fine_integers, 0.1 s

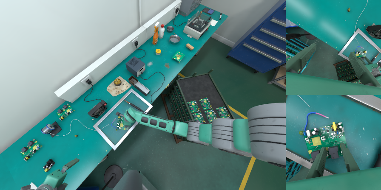R 413 -20 770, 25 21 -95, 64 -77 0, 41. L 384 344 1013, 13 -6 -99, 35 -93 10, 104. Base. Camera 237 -42 1601, 24 -27 -93, -75 -66 0
41346,-1984,77005,-28134,-10241,-4666,4082,38417,34448,101292,30036,5499,1868,10400,0,0,0

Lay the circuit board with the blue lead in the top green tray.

41289,-2033,76921,-28133,-10237,-4661,85,38424,34454,101297,30035,5499,1868,10400,1,0,0
